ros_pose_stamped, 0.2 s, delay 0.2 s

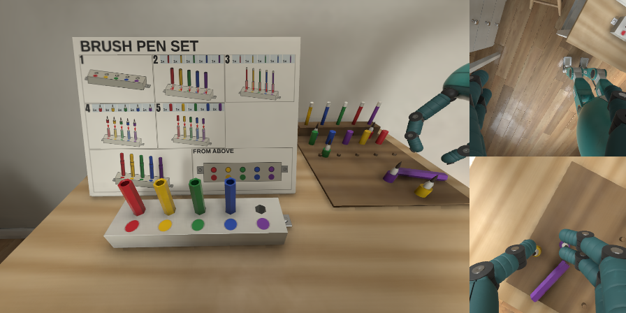R 273 -459 108, -8 38 -92, 99 15 -2, 26, tips 0 -22 146, 12 21 147, -12 21 147. L 314 358 418, 0 -1 -100, 1 -100 1, 126, tips 0 75 145, 12 -74 147, -12 -74 147. Base. Head -24 37. Camera 188 -35 277, 73 -33 -60, -41 -91 0
right_pose: {position: {x: 0.2726, y: -0.4586, z: 0.1077}, orientation: {x: -0.639, y: -0.742, z: -0.121, w: 0.159}}
right_gripper: {position: 0.0256}
right_thumb: {thumb_x: 0.0000, thumb_y: -0.0220, thumb_z: 0.1457}
right_index: {index_x: 0.0115, index_y: 0.0208, index_z: 0.1468}
right_middle: {middle_x: -0.0115, middle_y: 0.0206, middle_z: 0.1471}
left_pose: {position: {x: 0.3136, y: 0.3579, z: 0.4181}, orientation: {x: 1.000, y: 0.003, z: 0.001, w: 0.003}}
left_gripper: {position: 0.1261}
left_thumb: {thumb_x: 0.0000, thumb_y: 0.0751, thumb_z: 0.1455}
left_index: {index_x: 0.0115, index_y: -0.0741, index_z: 0.1465}
left_middle: {middle_x: -0.0115, middle_y: -0.0741, middle_z: 0.1465}
base: {forward: 0.0000, left: 0.0000, turn_left: 0.000}
head: {pan: -0.419, tilt: 0.640}

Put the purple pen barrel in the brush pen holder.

right_pose: {position: {x: 0.2707, y: -0.4774, z: 0.1070}, orientation: {x: -0.450, y: -0.879, z: -0.057, w: 0.148}}
right_gripper: {position: 0.0261}
right_index: {index_x: 0.0115, index_y: 0.0201, index_z: 0.1468}
right_middle: {middle_x: -0.0115, middle_y: 0.0205, middle_z: 0.1471}
left_pose: {position: {x: 0.3136, y: 0.3575, z: 0.4182}, orientation: {x: 1.000, y: 0.003, z: 0.001, w: 0.003}}
base: {forward: -0.0001, left: -0.0002, turn_left: 0.000}
